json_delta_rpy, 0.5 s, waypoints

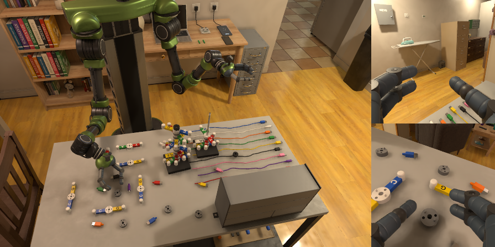R 652 -379 831, 86 -2 -50, 10 -97 22, 44, tips 0 -31 146, 12 30 146, -12 30 146. L 571 436 1100, 81 58 -2, 58 -81 -14, 43, tips 0 31 145, 12 -30 146, -12 -30 146. Base. Camera 1310 -426 1837, -59 38 -72, 52 85 2

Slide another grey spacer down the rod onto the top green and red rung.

{"right": {"position": {"x": 7.4, "y": 0.6, "z": -51.5}, "rotation": {"roll": -0.1, "pitch": 0.1, "yaw": 0.5}, "grip": 0.34, "thumb": {"thumb_x": 0.0, "thumb_y": 1.9, "thumb_z": 0.0}, "index": {"index_x": 0.0, "index_y": -1.9, "index_z": 0.0}, "middle": {"middle_x": 0.0, "middle_y": -1.9, "middle_z": 0.0}}, "left": {"position": {"x": 0.1, "y": 0.3, "z": -0.2}, "grip": 0.35, "thumb": {"thumb_x": 0.0, "thumb_y": 0.3, "thumb_z": 0.0}, "index": {"index_x": 0.0, "index_y": 0.4, "index_z": -0.1}, "middle": {"middle_x": 0.0, "middle_y": 0.7, "middle_z": -0.1}}, "base": {"forward": 0.1, "left": 0.1, "turn_left": 0.0}}
